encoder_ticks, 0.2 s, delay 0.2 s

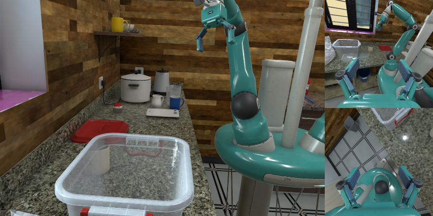R joints 24 -37 95 -4 93 -172, 201 -364 1304, 41 5 -91, -54 -79 -29, 96. L joints 7 8 98 58 107 77, 346 116 1313, -33 -94 -9, -94 31 12, 96. Torso joints 563. Camera 1020 -512 1324, -96 -1 -27, -3 100 5
2319,1624,3133,2001,3104,86,96,2123,2135,3161,2705,3269,2927,96,563

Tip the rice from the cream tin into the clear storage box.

2327,1632,3141,1987,3086,92,90,2123,2136,3160,2705,3268,2927,96,563
